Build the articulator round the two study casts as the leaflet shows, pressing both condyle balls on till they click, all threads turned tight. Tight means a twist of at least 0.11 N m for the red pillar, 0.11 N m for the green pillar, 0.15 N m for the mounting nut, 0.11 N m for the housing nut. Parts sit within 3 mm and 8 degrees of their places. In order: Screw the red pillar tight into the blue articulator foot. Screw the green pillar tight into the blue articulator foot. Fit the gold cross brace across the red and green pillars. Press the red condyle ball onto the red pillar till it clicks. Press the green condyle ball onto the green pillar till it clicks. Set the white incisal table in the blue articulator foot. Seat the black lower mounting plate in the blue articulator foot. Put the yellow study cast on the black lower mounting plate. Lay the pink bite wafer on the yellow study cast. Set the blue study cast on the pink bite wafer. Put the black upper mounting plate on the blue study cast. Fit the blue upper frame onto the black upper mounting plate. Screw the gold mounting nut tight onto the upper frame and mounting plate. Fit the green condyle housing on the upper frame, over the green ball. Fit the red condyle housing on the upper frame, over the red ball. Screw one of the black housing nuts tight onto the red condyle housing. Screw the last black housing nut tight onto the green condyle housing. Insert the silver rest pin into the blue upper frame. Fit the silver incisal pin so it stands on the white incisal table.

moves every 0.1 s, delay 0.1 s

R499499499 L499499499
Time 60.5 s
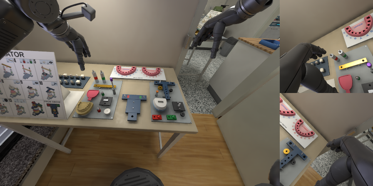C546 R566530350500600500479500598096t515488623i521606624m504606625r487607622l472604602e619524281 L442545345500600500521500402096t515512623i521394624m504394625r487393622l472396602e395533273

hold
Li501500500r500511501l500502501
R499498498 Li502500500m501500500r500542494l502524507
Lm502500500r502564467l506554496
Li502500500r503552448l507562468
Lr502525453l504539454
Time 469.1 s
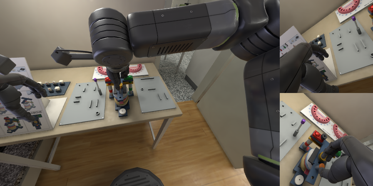C546 R478556322502600503475497597021t515529624i523565625m507565626r490540566l479539560e563502303 L424554291500600501537501407074t515498624i524409626m507408625r490460566l479461559e370521222

R462498528499484501500
R458503531499483501500
R456504531499483501500
R457503530499483501500
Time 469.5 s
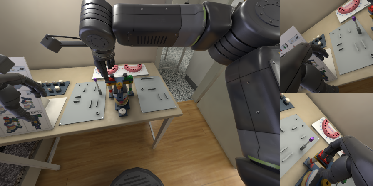C546 R463556333502600501454499589022t515528624i523565625m507565626r490540566l479539560e555507306 L424554291500600500537500407074t515498624i524409626m507408625r490460566l479461559e371521222

R459504528499484501500e465519505
R466508524500486502500
R474512518500488502500
R485516511500492501500
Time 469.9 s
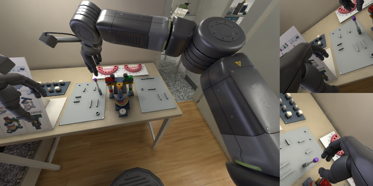C546 R448558343501600500437501578022t515528624i523565625m507565626r490540566l479539560e542515308 L424554291500600501537501407074t515498624i524409626m507408625r490460566l479461559e371521222

R494516504500496501500
R500511501
hold
hold
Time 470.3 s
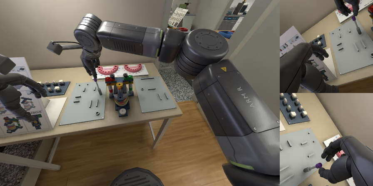C546 R445564345500600499433500574022t515528624i523565625m507565626r490540566l479539560e539520309 L424554291500600501537501407074t515498624i524409626m507408625r490460566l479461559e371521222

hold
R501506499
R501514499
R502517500
R502514499
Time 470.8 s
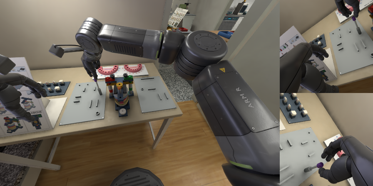C546 R445567345500600500433500574022t515528624i523565625m507565626r490540566l479539560e539522310 L424554291500600501537501407074t515498624i524409626m507408625r490460566l479461559e371521222

R502507499
R501502499
hold
Rt500503500i500498500m500496500
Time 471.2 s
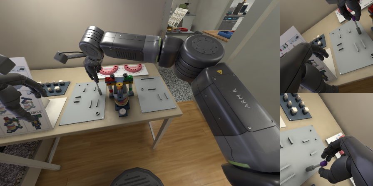C546 R445571345500600500433500574022t515528624i523565625m507565626r490540566l479539560e539524311 L424554291500600500537500407074t515498624i524409626m507408625r490460566l479461559e371521222

Rt500505500i500496500m500494500
Rt500505500
Rt500505500i500496500m499494500
Rt500504500i500496500m500494500
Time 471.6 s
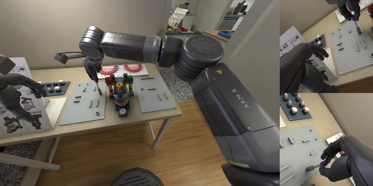C546 R445571345500600500433500574012t515533624i523561625m507560626r490540566l479539560e539524311 L424554291500600501537501407074t515498624i524409626m507408625r490460566l479461559e371521222

Rt500504500i500496500m500494500
Rt500500499i500495500m500499499
Rt500504498i500499499m500497498
Rt501511496i499497498m499495497r500501498l500501498
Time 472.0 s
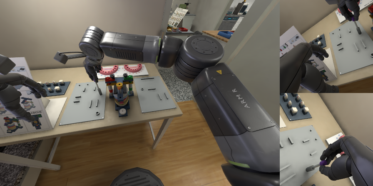C546 R445571345500600500433500574008t515534625i524558626m507556626r490540566l479539560e539524311 L424554291500600501537501407074t515498624i524409626m507408625r490460566l479461559e371521222

Rt502517495i499495498m499493497r500500497l501500497
Rt501513496i499495498m499495498
Rt501510497i499493498r500500497l501500497
Rm500499499r500500497
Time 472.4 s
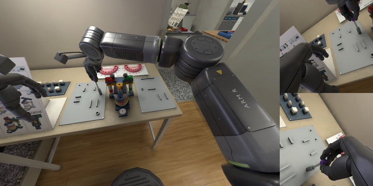C546 R445571345500600500433500574003t515538624i524560625m506552624r490540563l479539557e539524311 L424554291500600501537501407074t515498624i524409626m507408625r490460566l479461559e371521222

Rl500500498
Rr500500497l500500498
hold
R501494499i498492497m500499500r500501497l500501498
